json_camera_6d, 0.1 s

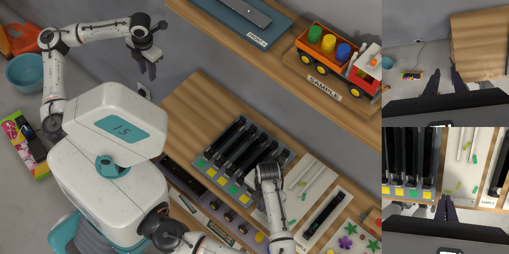R 226 255 1802, 4 49 87, 72 59 -36, 3. L -150 -188 1966, 3 50 86, 74 57 -36, 35. Base. Camera 1734, -2 -50 -86
{"right": {"position": [0.226, 0.255, 1.802], "rotation": [0.689, -0.645, 0.331, 0.724, 0.589, -0.358], "gripper": 0.003}, "left": {"position": [-0.150, -0.188, 1.966], "rotation": [0.676, -0.644, 0.357, 0.736, 0.574, -0.358], "gripper": 0.035}, "base": [0.000, 0.000, 0.000]}

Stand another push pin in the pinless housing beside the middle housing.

{"right": {"position": [0.226, 0.253, 1.799], "rotation": [0.689, -0.645, 0.331, 0.724, 0.589, -0.358], "gripper": 0.005}, "left": {"position": [-0.150, -0.187, 1.966], "rotation": [0.676, -0.644, 0.357, 0.736, 0.575, -0.358], "gripper": 0.035}, "base": [0.000, 0.000, 0.000]}
